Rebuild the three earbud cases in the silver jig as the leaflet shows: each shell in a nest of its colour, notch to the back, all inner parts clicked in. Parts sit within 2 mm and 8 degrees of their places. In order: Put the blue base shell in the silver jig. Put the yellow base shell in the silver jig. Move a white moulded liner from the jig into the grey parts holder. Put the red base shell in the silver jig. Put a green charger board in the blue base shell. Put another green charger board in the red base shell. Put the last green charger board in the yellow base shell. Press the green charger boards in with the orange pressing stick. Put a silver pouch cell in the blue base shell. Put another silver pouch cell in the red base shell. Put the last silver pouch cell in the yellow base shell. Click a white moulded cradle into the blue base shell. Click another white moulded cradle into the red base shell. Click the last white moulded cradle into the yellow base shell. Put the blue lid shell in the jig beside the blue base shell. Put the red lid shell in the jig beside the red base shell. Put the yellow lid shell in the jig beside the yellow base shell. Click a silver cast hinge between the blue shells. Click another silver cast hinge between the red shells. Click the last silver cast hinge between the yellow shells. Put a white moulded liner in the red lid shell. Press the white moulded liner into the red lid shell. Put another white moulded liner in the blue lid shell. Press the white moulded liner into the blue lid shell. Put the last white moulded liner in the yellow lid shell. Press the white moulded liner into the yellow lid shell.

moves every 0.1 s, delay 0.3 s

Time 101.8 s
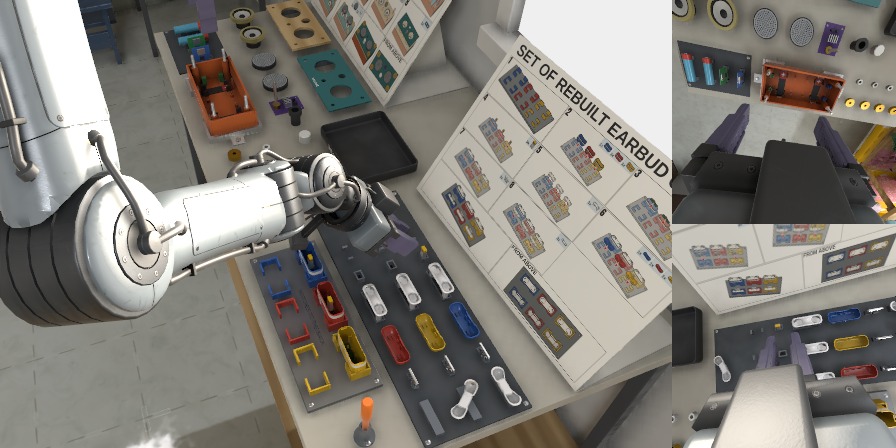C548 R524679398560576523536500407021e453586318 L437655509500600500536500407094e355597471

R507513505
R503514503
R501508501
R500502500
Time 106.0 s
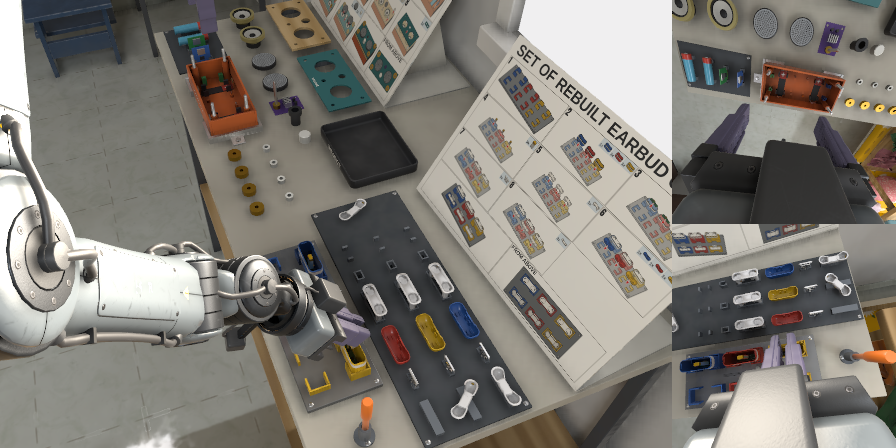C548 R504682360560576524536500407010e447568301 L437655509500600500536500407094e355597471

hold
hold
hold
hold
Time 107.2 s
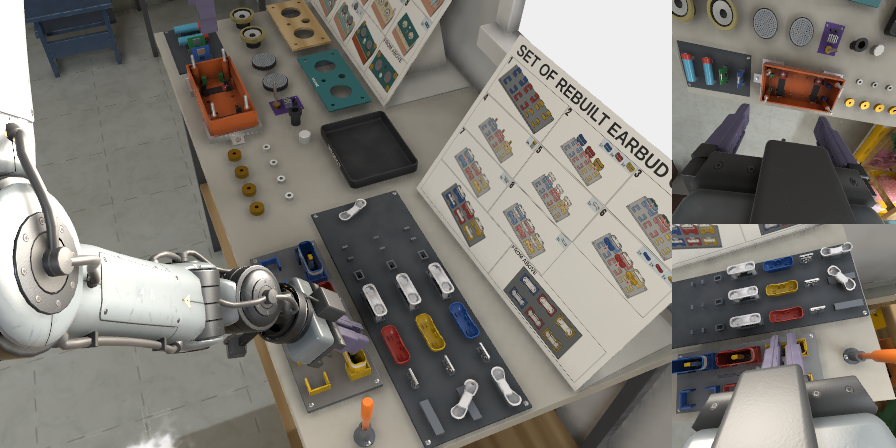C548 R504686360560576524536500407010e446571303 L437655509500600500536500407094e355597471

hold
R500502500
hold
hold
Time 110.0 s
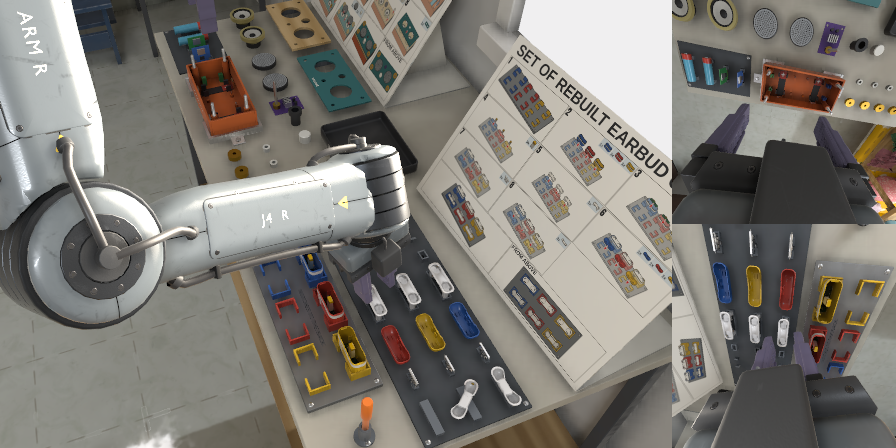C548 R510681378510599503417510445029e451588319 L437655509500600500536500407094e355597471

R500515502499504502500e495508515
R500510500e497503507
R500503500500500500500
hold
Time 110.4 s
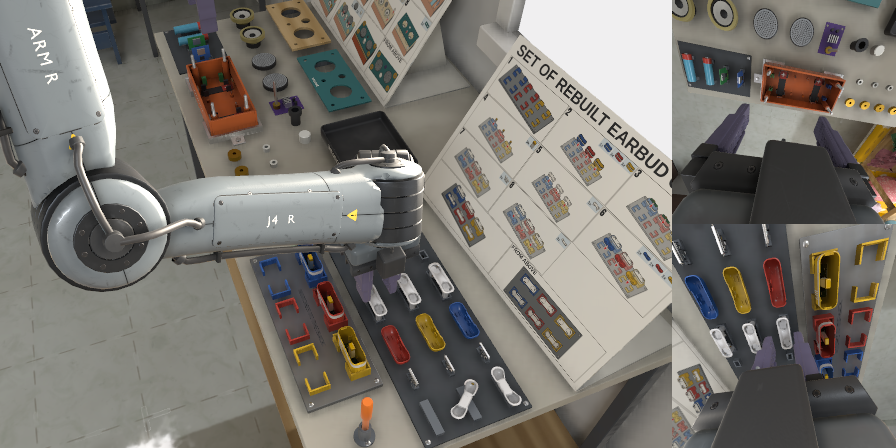C548 R511687380501600500407501463029e448598336 L437655509500600500536500407094e355597471

hold
R500505501
R500510501
R500510500
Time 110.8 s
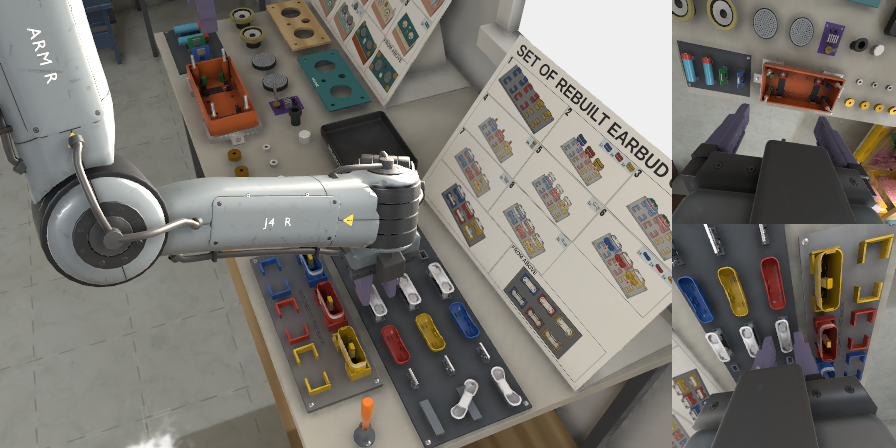C548 R510688380500600500407500464029e447599338 L437655509500600500536500407094e355597471

R500508499
R500505499
hold
hold
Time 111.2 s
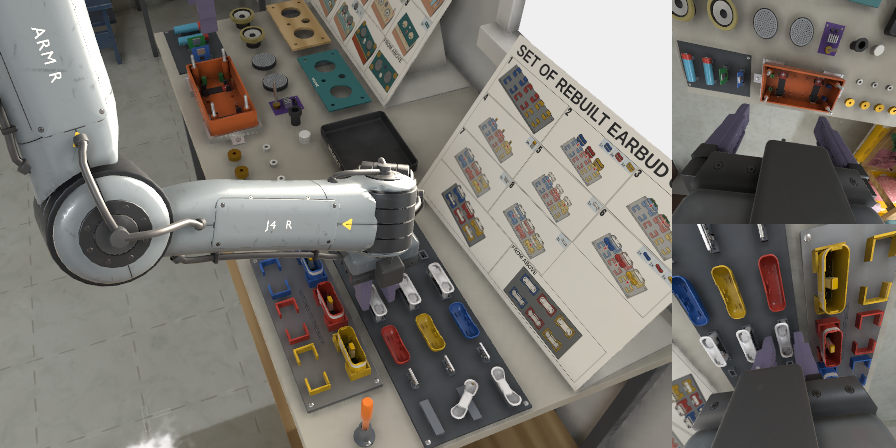C548 R510692381500600500407500464029e448599338 L437655509500600500536500407094e355597471

R500499501500500500483
hold
R500500500
hold
hold
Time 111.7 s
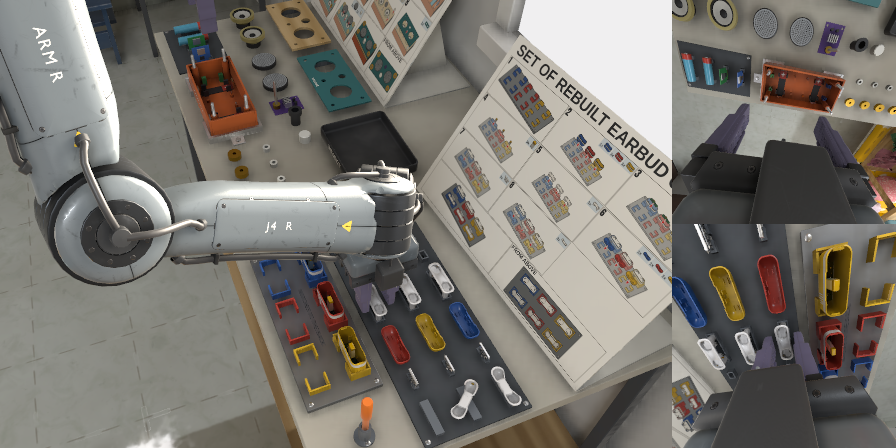C548 R510693380500600500407500464029e448599338 L437655509500600500536500407094e355597471

hold
R500501500500500500494
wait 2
R498489502e492503504
R495478505e481507511
R485472510e468511522
R475473517e458511530
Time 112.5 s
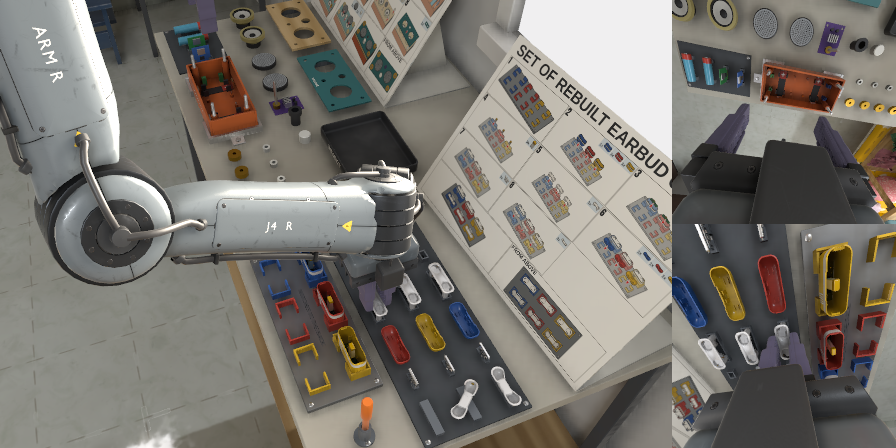C548 R511693380500600500407500464018e448599338 L437655509500600500536500407094e355597471

R466483523e461505521
R463493526e468499506
R467499523e476497497
R473503520
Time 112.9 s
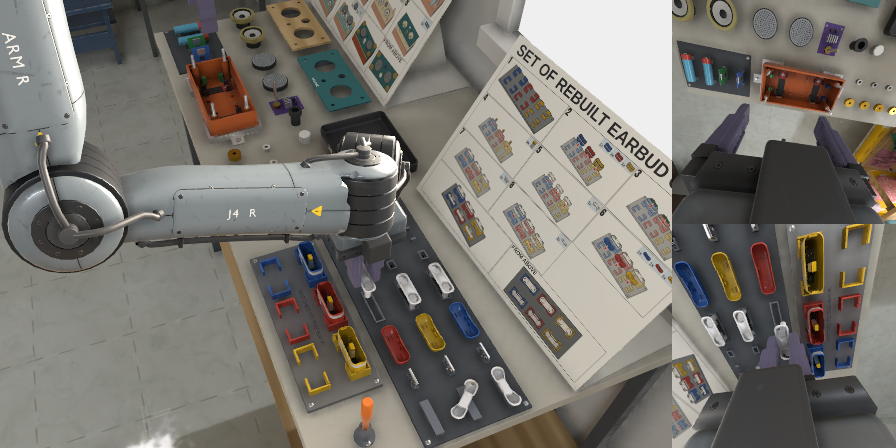C548 R504682385501600500407501464018e435603346 L437655509500600500536500407094e355597471

R482507514
R489508508
R494505503
R498502501
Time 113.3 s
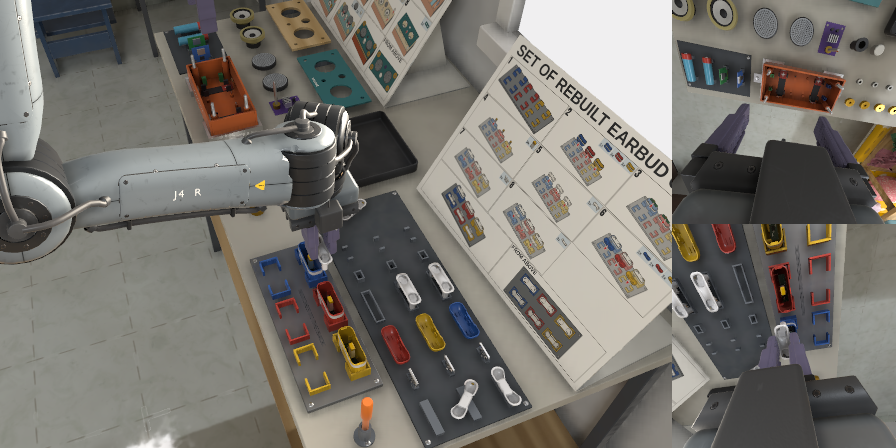C548 R490681395500600500407500464018e424602346 L437655509500600500536500407094e355597471

hold
hold
R500505500501500500500
R500511501
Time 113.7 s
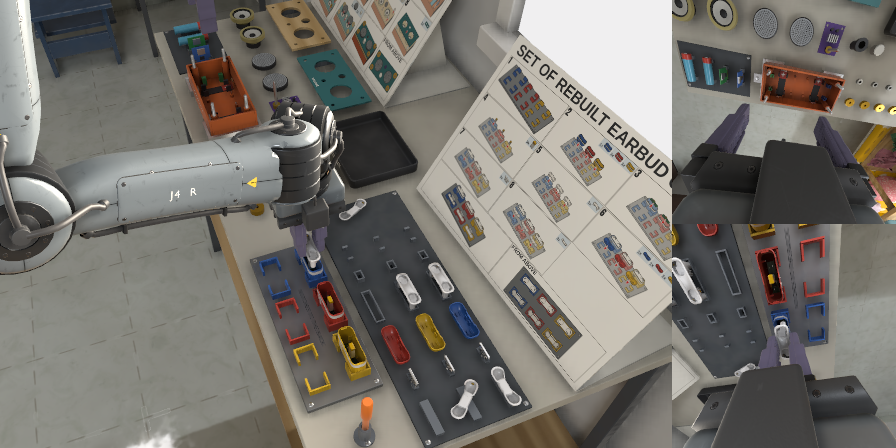C548 R487683397500600500407500464018e425601343 L437655509500600500536500407094e355597471

R501513500501500500500
R501511500501500500510
R500506500500500500506
R500502500
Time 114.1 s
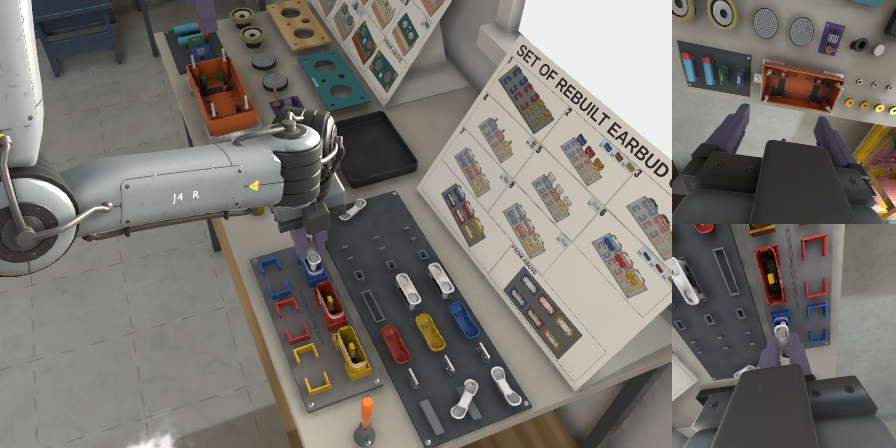C548 R487685398500600501407500464018e427601342 L437655509500600500536500407094e355597471

hold
hold
hold
hold
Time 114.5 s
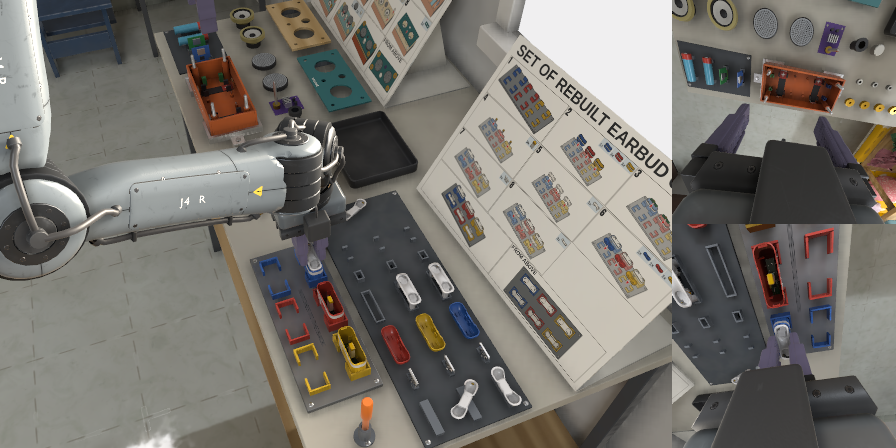C548 R487688398500600501407500464018e429601341 L437655509500600500536500407094e355597471

R500497501
R500495501499500500484
R499497501
hold
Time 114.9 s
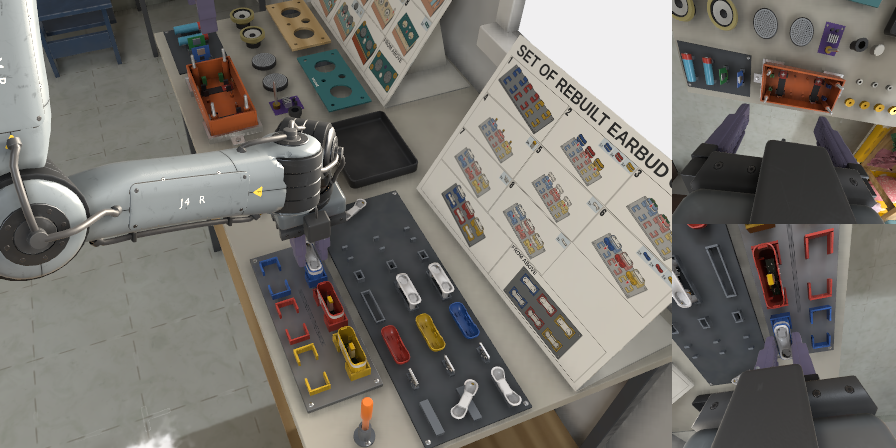C548 R487688397500600501407500464024e429601341 L437655509500600500536500407094e355597471

hold
hold
R500502500
R500503500
hold
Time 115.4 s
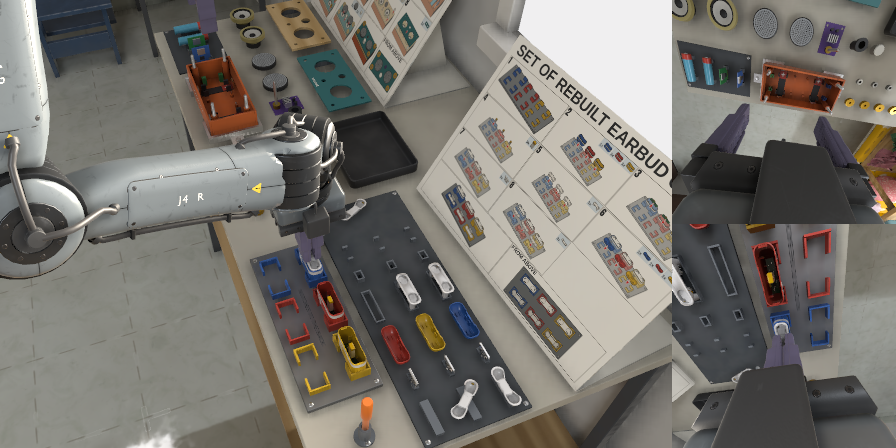C548 R487687398500600500407500464005e428601342 L437655509500600500536500407094e355597471

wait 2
R500503500
R500506500
R499507499
R499510499
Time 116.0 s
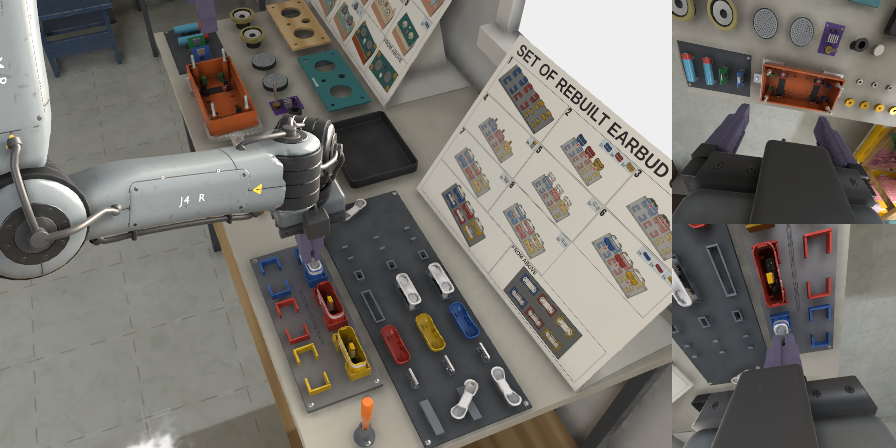C548 R487688398500600500407500464005e428601341 L437655509500600500536500407094e355597471

R498510499
hold
hold
hold
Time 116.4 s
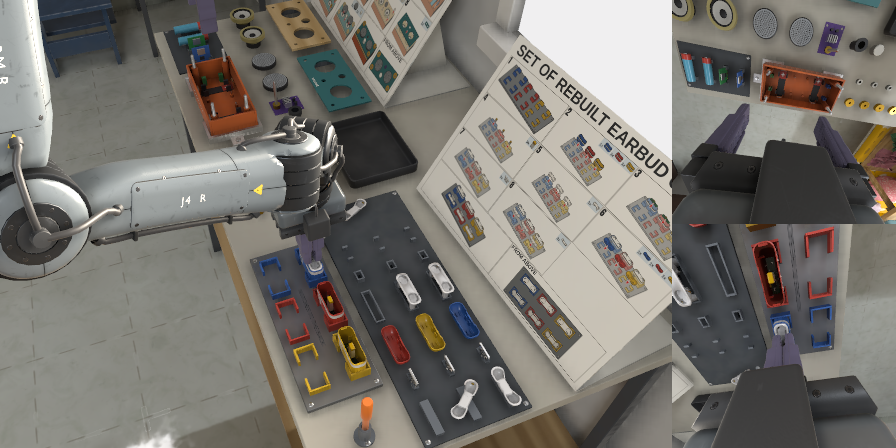C548 R487688398500600500407500464005e429601341 L437655509500600500536500407094e355597471

R499503499
R501496499500500500524
R512491496e502501505
R525490491
R538493487
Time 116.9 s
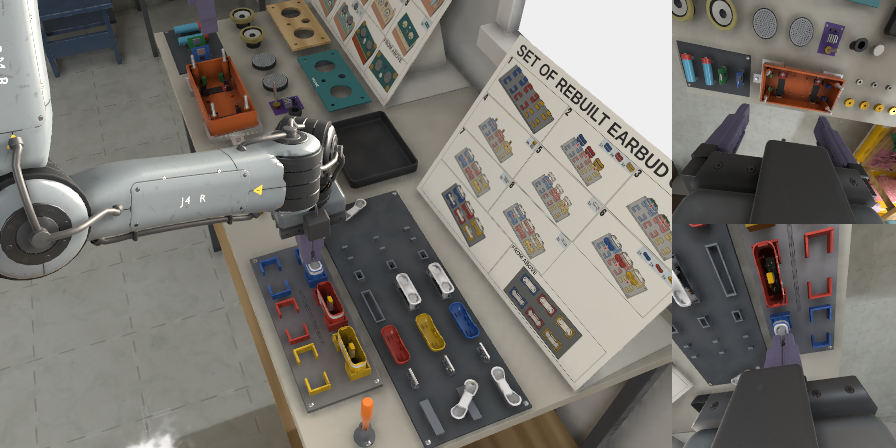C548 R487688398500600500407500464005e428601342 L437655509500600500536500407094e355597471

R544497485
R547499484
R547500484e536502509
R540501486
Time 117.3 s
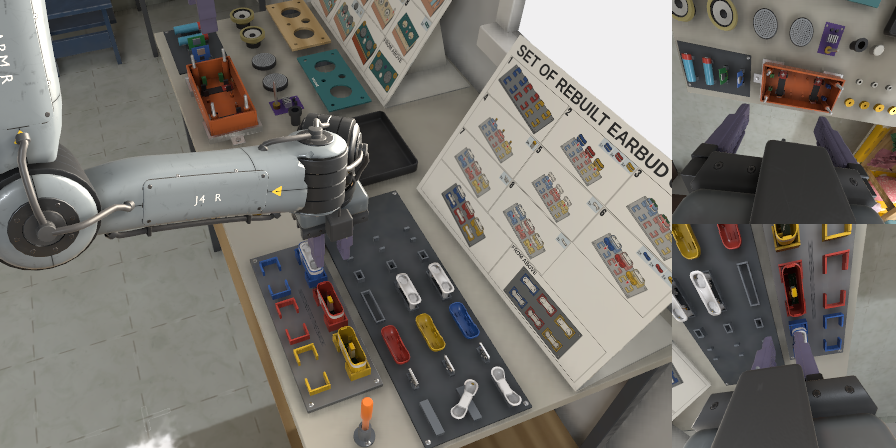C548 R497685394500600500407500464029e431603346 L437655509500600500536500407094e355597471

R531503488
R520508493
R512510495
R506506497
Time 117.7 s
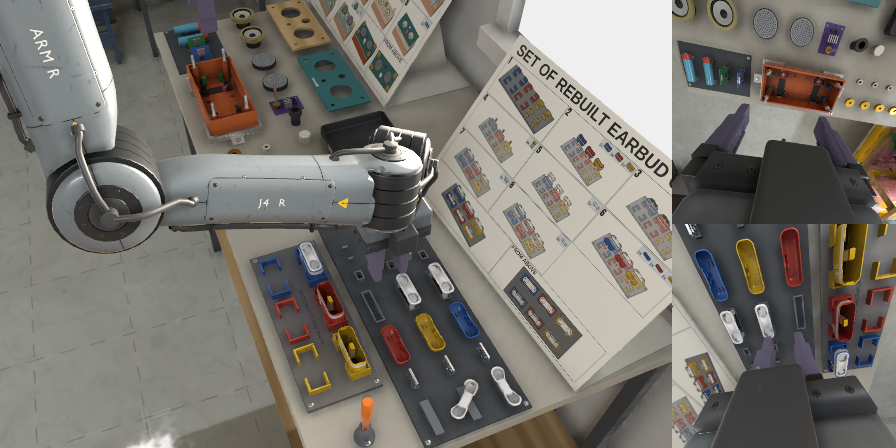C548 R517685388500600500407500463029e446604351 L437655509500600500536500407094e355597471

hold
hold
hold
hold
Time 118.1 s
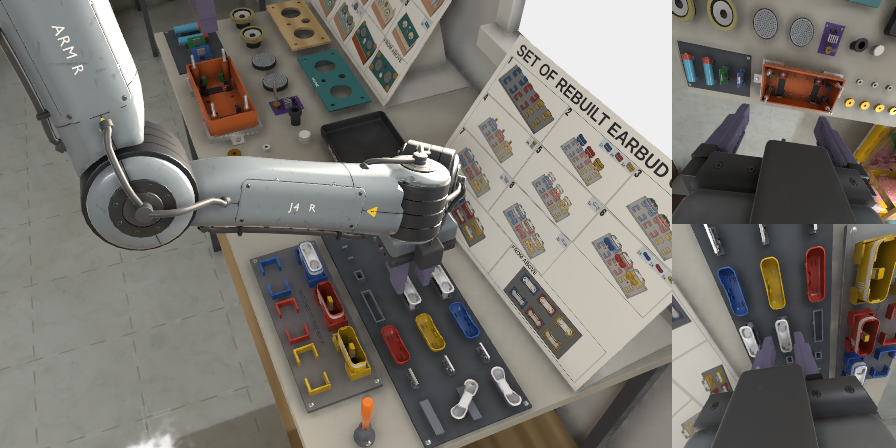C548 R523688385500600500407500464029e452603351 L437655509500600500536500407094e355597471

R500506501
R500511501
R500510500
R500508499
hold
